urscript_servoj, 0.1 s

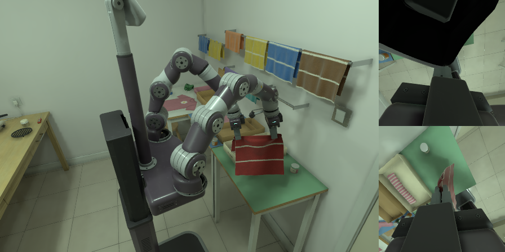R joints -15 38 7 77 -11 50 52, 569 -85 305, 19 -10 -98, -50 -87 -1, 7. L joints -28 15 14 109 1 30 -3, 415 -1 300, 18 -10 -98, -50 -87 0, 3. Torso joints 779. Base. Camera -169 -766 927, 34 80 -50, 91 -42 -6
servoj([-0.2680, 0.6604, 0.1226, 1.3381, -0.1965, 0.8687, 0.9052]) # right
rq_move(236) # right
servoj([-0.4842, 0.2636, 0.2444, 1.9022, 0.0184, 0.5245, -0.0504]) # left
rq_move(248) # left
set_torso([0.779])
set_base([0.000, 0.000, 0.0000])

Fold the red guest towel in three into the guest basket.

servoj([-0.2691, 0.6621, 0.1221, 1.3360, -0.1992, 0.8691, 0.9102]) # right
rq_move(238) # right
servoj([-0.4821, 0.2631, 0.2443, 1.9029, 0.0202, 0.5266, -0.0541]) # left
rq_move(246) # left
set_base([0.036, 0.005, 0.1059])
